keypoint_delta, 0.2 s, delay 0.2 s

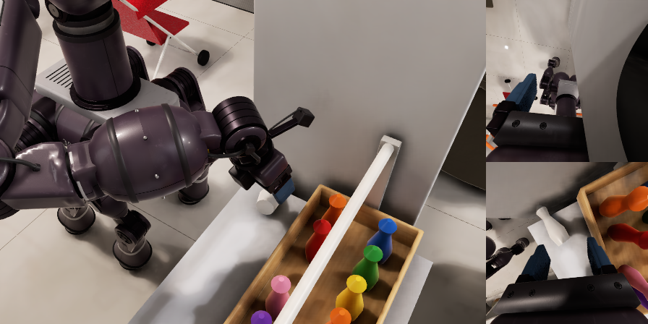R 39 622 521, 29 94 19, 66 -5 -75, 64. L 63 434 843, 0 100 0, -54 0 -84, 94. Camera 731, -1 74 67, 100 1 0

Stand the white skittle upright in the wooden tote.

R514519511453502491484508527 L500500500
